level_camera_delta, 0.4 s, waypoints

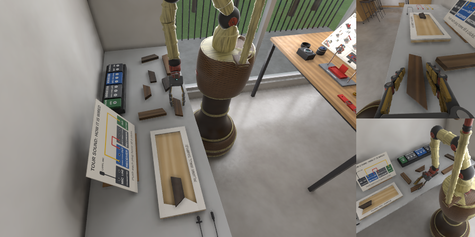R -2 924 899, 7 61 -79, -99 -5 -13, 64. Base. Camera 960, 0 77 64, 100 0 0

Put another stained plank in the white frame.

R499504500501500500475
